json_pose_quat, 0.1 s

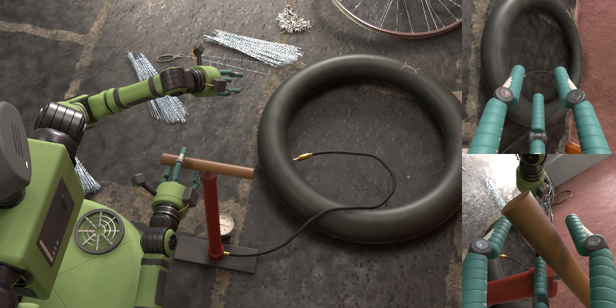R 332 261 532, 0 99 -14, 0 14 99, 66. L 379 608 401, 56 56 -61, 44 43 79, 38. Camera 653 -548 2007, -13 50 -86, 98 20 -2
{"right": {"position": [0.332, 0.261, 0.532], "rotation": [0.000, 0.002, 0.754, 0.657], "gripper": 0.066}, "left": {"position": [0.379, 0.608, 0.401], "rotation": [0.168, 0.345, 0.830, 0.405], "gripper": 0.038}}

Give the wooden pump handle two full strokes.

{"right": {"position": [0.333, 0.261, 0.532], "gripper": 0.026}}
